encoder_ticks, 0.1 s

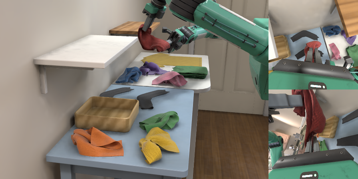R joints 88 59 -88 127 56 -12 89, 552 -64 1061, 47 87 -16, 45 -38 -81, 4. L joints 117 10 -91 83 94 -79 51, 632 -93 1141, 43 -19 -88, -42 -91 0, 7. Torso joints 537. Base. Camera 376 1408 1328, 19 -93 -31, -98 -21 1
3051,2714,1045,3492,2682,1915,3059,4,3378,2159,1013,2996,3118,1154,2630,7,537,0,0,2048

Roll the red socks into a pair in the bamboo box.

3054,2715,1043,3494,2650,1915,3023,0,3378,2149,1014,2990,3117,1153,2635,6,537,0,0,2048
